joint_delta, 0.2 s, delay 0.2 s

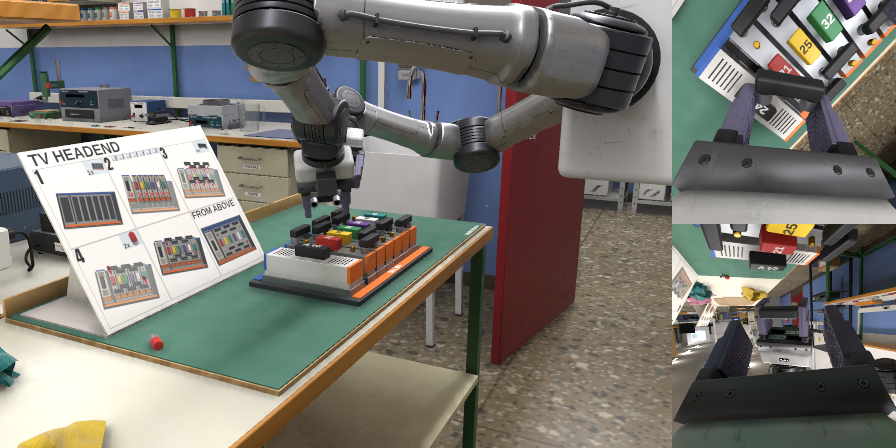R joints 56 20 -55 90 99 -79 118, 505 24 195, -29 73 -62, -90 -44 -9, 75. L joints 104 41 -123 119 80 -37 24, 473 114 162, 19 -42 -89, -84 -54 8, 54. Torso joints 404. Base. Camera -74 1098 417, 46 -85 -25, -88 -47 -1

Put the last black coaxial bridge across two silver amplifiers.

R462504523533504563584500 L491475522466584516285490 B500500500
